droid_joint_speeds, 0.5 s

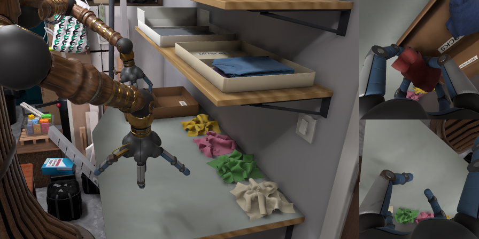R joints 75 97 -121 129 81 -53 -28, 479 -340 927, 3 17 -98, 17 97 18, 50, tips 0 -35 179, 146 0 158, 0 35 179, -146 0 158. L joints 79 91 -117 125 65 -60 -35, 541 417 922, 20 0 -98, -5 100 -1, 27, tips 0 23 179, 58 0 179, 0 -24 180, -58 0 179. Torso joints 401. Camera 379 -1275 1552, 21 89 -41, 98 -22 3

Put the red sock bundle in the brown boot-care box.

[0.00, 0.00, 0.00, 0.00, 0.00, 0.00, 0.00, 0.74, 0.000, 0.000, 0.000, 0.000, 0.000, 0.000, 0.000, 0.000, 0.000, 0.000, 0.000, 0.000, 0.03, 0.05, -0.05, -0.30, 0.24, 0.15, -0.56, 0.87, 0.000, 0.000, 0.000, 0.000, 0.000, 0.000, 0.000, 0.000, 0.000, 0.000, 0.000, 0.000, -0.002]
